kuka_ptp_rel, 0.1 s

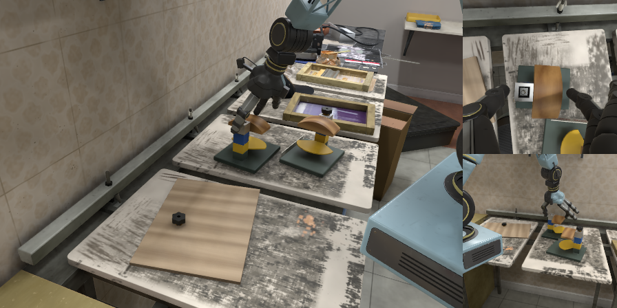R joints 12 24 11 124 10 10 59, 691 14 144, 39 7 -92, 31 -95 5, 110, tips 0 -71 176, 30 124 157, 0 63 178, -30 123 158. Torso joints 481. Camera -29 752 600, 63 -59 -49, -67 -75 4

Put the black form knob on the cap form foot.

PTP_REL {A1 -2.01, A2 -1.00, A3 -1.05, A4 0.07, A5 -0.84, A6 1.25, A7 0.05}
GRIP(95.3)
SET_thumb({thumb_x 0.0, thumb_y 3.7, thumb_z 0.0})
SET_middle({middle_x 0.0, middle_y -3.4, middle_z 0.0})
